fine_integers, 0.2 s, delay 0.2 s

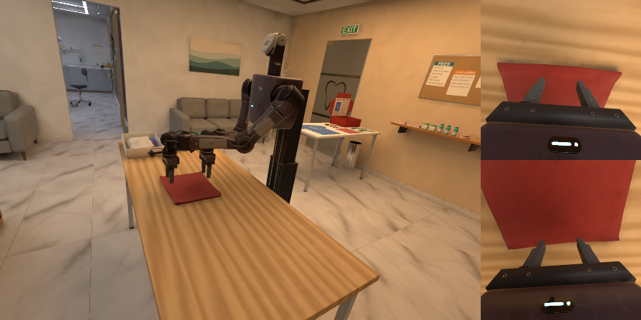R 409 38 872, 0 0 -100, 14 -99 0, 62. L 605 65 873, 0 0 -100, 14 -99 0, 62. Base. Camera 715 1164 1423, -38 -85 -36, -92 37 11
40935,3758,87223,31333,2271,-34,6179,60532,6534,87307,-31297,-2270,-25,6197,0,0,0

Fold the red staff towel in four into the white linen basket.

40653,3672,83626,31326,2345,-40,6179,60369,6558,83669,-31297,-2334,-22,6197,9,0,3
